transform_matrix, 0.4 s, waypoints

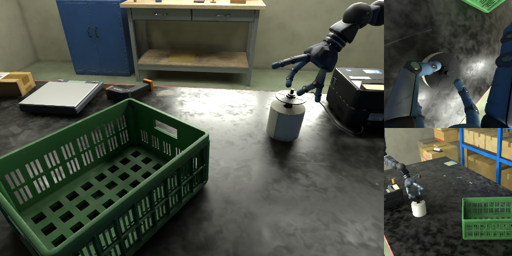R 126 -328 172, 21 -55 -81, -93 -36 0, 44, tips 0 -30 146, 115 0 129, 0 30 147, -112 0 131. Base. Camera 918 -548 523, -82 -12 -56, -14 99 -1
matrix: 0.289 -0.934 0.210 0.126 -0.758 -0.357 -0.546 -0.328 0.585 -0.001 -0.811 0.172; gripper: 0.044; thumb: 0.000 -0.030 0.146; index: 0.115 0.000 0.129; middle: 0.000 0.030 0.147; ring: -0.112 0.000 0.131
base: 0.000 0.000 0.000

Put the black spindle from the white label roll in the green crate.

matrix: 0.291 -0.933 0.211 0.128 -0.757 -0.359 -0.545 -0.333 0.585 -0.001 -0.811 0.143; thumb: 0.000 -0.031 0.146; ring: -0.116 0.000 0.128
